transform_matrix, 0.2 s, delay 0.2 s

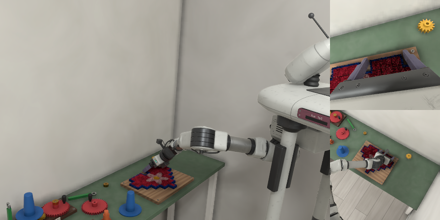R 795 316 32, 62 26 -74, 39 -92 0, 96. Base. Camera -539 1036 814, 83 -48 -29, -49 -87 6
matrix: 0.682 0.394 0.616 0.795 0.292 -0.919 0.264 0.316 0.670 0.000 -0.742 0.032; gripper: 0.096
base: 0.000 0.000 0.000

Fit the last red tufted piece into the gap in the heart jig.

matrix: 0.673 0.410 0.616 0.790 0.305 -0.912 0.274 0.314 0.674 0.004 -0.739 0.069; gripper: 0.110
